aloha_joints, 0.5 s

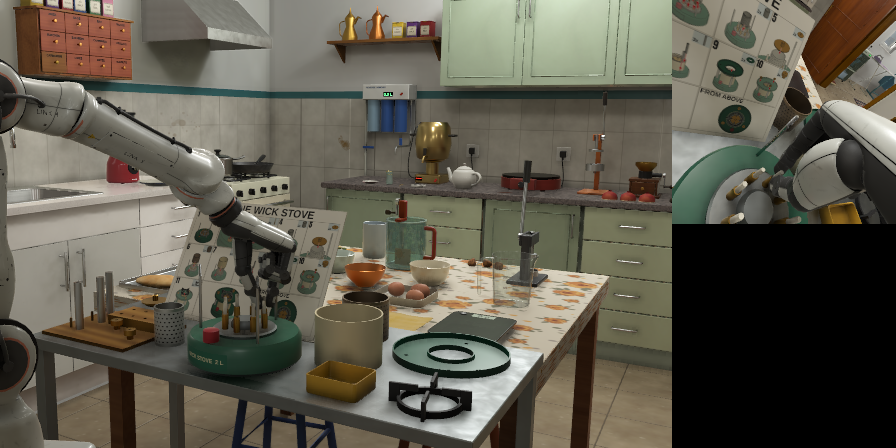R joints 32 -4 118 -36 36 32, 511 -317 119, 3 -4 -100, 59 -80 5, 0, tips 21 54 177, 23 78 179, 9 64 89, -14 61 79, -31 59 72. Torso joints 359. Base. Camera -844 -562 483, 99 8 -15, 8 -100 1
[0.553, -0.067, 2.059, -0.637, 0.625, 0.560, 0.00, 0.021, 0.054, 0.177, 0.023, 0.078, 0.179, 0.009, 0.064, 0.089, -0.014, 0.061, 0.079, -0.031, 0.059, 0.072, 0.359, 0.000, 0.000, 0.000]

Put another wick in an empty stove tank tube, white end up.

[0.546, -0.110, 1.940, -0.595, 0.805, 0.404, 0.10, 0.021, 0.040, 0.177, 0.021, 0.092, 0.178, 0.009, 0.063, 0.094, -0.014, 0.057, 0.084, -0.031, 0.057, 0.076, 0.359, 0.000, 0.000, 0.000]
